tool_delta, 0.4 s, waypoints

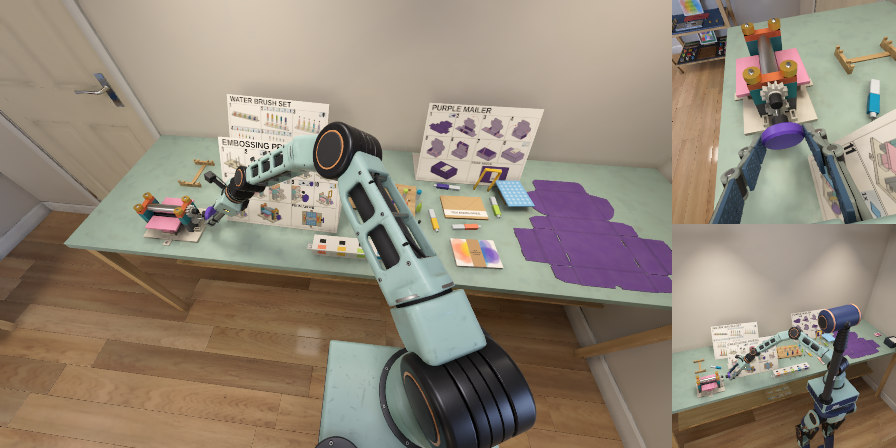R -420 668 546, -68 72 16, 11 -11 99, 56. Base. Head 6 53. Camera 754, 0 80 60, 100 0 0

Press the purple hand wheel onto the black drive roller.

R487496524500500500492 B500500500
